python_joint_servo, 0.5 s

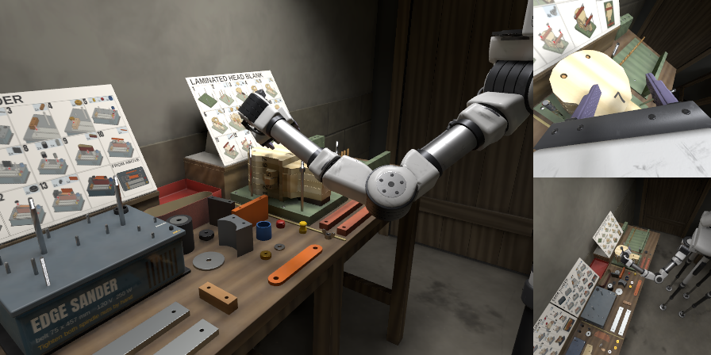R joints -69 55 57 89 74 86 18, 780 115 1007, 30 -82 -48, -62 -55 56, 79. Torso joints 688. Base. Camera 110 920 1248, 64 -69 -33, -74 -67 -2
arm.servo_j([-1.196, 0.966, 0.999, 1.554, 1.299, 1.507, 0.309])
arm.gripper.move(0.079)
torso.move(0.688)
base.move(0.000, 0.000, 0.000)

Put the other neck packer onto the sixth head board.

arm.servo_j([-1.133, 1.030, 1.084, 1.735, 1.509, 1.519, 0.862])
arm.gripper.move(0.093)
